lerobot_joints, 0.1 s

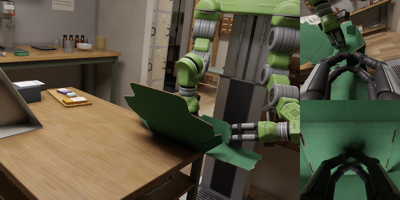R joints -26 22 47 41 56 -138 -14, 557 53 876, 0 7 -100, -6 100 7, 0, tips 19 -3 145, 18 6 146, -18 4 146, -18 -5 145. L joints 33 -6 67 33 133 -152 37, 491 208 917, 13 -93 -34, -94 -1 -33, 4, tips 18 15 143, 18 -5 139, -18 -9 142, -18 3 139. Torso joints 656. Base. Camera 1355 527 1277, -74 -61 -30, -65 75 9
{"right_j1.pos": -26.0, "right_j2.pos": 22.2, "right_j3.pos": 46.6, "right_j4.pos": 40.5, "right_j5.pos": 56.0, "right_j6.pos": -137.8, "right_j7.pos": -13.8, "right_grip.pos": 0, "right_thumb_x.pos": 18.7, "right_thumb_y.pos": -2.9, "right_thumb_z.pos": 145.1, "right_index_x.pos": 18.4, "right_index_y.pos": 6.4, "right_index_z.pos": 145.8, "right_middle_x.pos": -18.4, "right_middle_y.pos": 4.3, "right_middle_z.pos": 145.6, "right_ring_x.pos": -18.4, "right_ring_y.pos": -5.2, "right_ring_z.pos": 145.3, "left_j1.pos": 32.6, "left_j2.pos": -6.5, "left_j3.pos": 66.7, "left_j4.pos": 32.6, "left_j5.pos": 133.0, "left_j6.pos": -151.9, "left_j7.pos": 36.8, "left_grip.pos": 3, "left_thumb_x.pos": 18.3, "left_thumb_y.pos": 15.2, "left_thumb_z.pos": 143.3, "left_index_x.pos": 18.4, "left_index_y.pos": -4.8, "left_index_z.pos": 139.4, "left_middle_x.pos": -18.4, "left_middle_y.pos": -9.4, "left_middle_z.pos": 141.5, "left_ring_x.pos": -18.4, "left_ring_y.pos": 3.1, "left_ring_z.pos": 138.9, "t1.pos": 656.1, "forward.pos": 0.0, "left.pos": 0.0, "turn_left.pos": 0.0}

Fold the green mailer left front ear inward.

{"right_j1.pos": -25.9, "right_j2.pos": 21.6, "right_j3.pos": 44.6, "right_j4.pos": 41.5, "right_j5.pos": 54.5, "right_j6.pos": -135.5, "right_j7.pos": -15.3, "right_grip.pos": 0, "right_thumb_x.pos": 18.7, "right_thumb_y.pos": 18.9, "right_thumb_z.pos": 132.1, "right_index_x.pos": 18.4, "right_index_y.pos": -27.7, "right_index_z.pos": 124.6, "right_middle_x.pos": -18.4, "right_middle_y.pos": -27.5, "right_middle_z.pos": 124.7, "right_ring_x.pos": -18.4, "right_ring_y.pos": 25.3, "right_ring_z.pos": 125.4, "left_j1.pos": 29.1, "left_j2.pos": -7.7, "left_j3.pos": 66.1, "left_j4.pos": 35.7, "left_j5.pos": 127.5, "left_j6.pos": -144.2, "left_j7.pos": 37.8, "left_grip.pos": 0, "left_thumb_x.pos": 18.3, "left_thumb_y.pos": 3.2, "left_thumb_z.pos": 140.3, "left_index_x.pos": 18.4, "left_index_y.pos": 2.2, "left_index_z.pos": 138.4, "left_middle_x.pos": -18.4, "left_middle_y.pos": 3.6, "left_middle_z.pos": 137.5, "left_ring_x.pos": -18.4, "left_ring_y.pos": -1.9, "left_ring_z.pos": 138.9, "t1.pos": 655.1, "forward.pos": 0.0, "left.pos": 0.0, "turn_left.pos": 0.0}
